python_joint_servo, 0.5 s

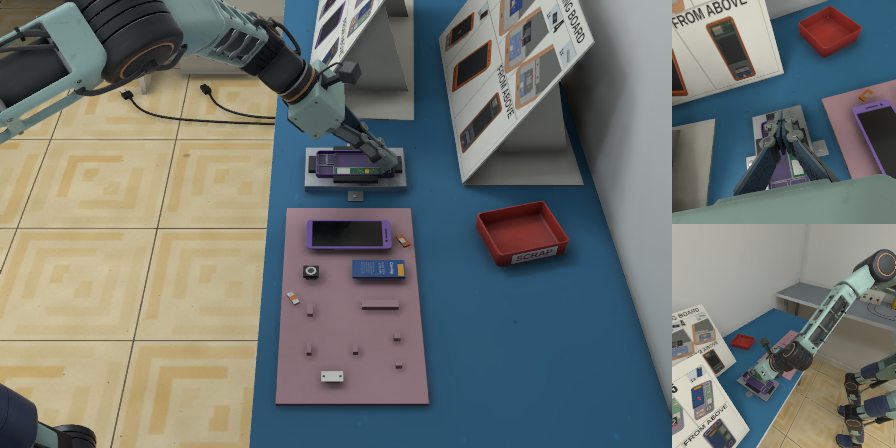R joints -17 70 38 73 -102 54 -70, 688 340 844, 67 -12 -73, -19 -98 0, 0. Torso joints 377. Camera 430 -632 1692, 13 70 -70, 98 -18 0
arm.servo_j([-0.299, 1.228, 0.658, 1.280, -1.772, 0.947, -1.215])
arm.gripper.move(0.000)
torso.move(0.377)

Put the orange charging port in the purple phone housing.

arm.servo_j([-0.306, 1.178, 0.685, 1.396, -1.792, 1.000, -1.128])
